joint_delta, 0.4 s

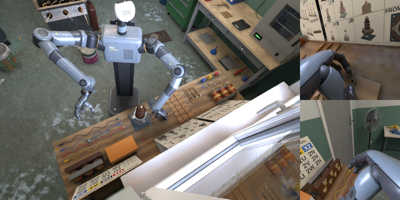R joints 111 82 -112 123 -131 63 -28, 578 -214 324, 55 34 -76, 52 -86 -1, 72, tips 17 2 124, 28 91 125, 6 91 124, -13 40 66. L joints 78 60 -120 94 -126 64 -24, 482 346 16, 14 -3 -99, -16 -99 1, 12, tips 17 -26 107, 26 -67 109, 6 -43 75, -13 -40 66. Torso joints 744. Base. Camera 987 66 1344, -46 13 -88, 4 99 12

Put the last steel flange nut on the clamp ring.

R500500500500500500500501t500500500i500500500m500500500r500500500 L486486502482495493505499t500500500i500501500m500500500r500500500 B500500500
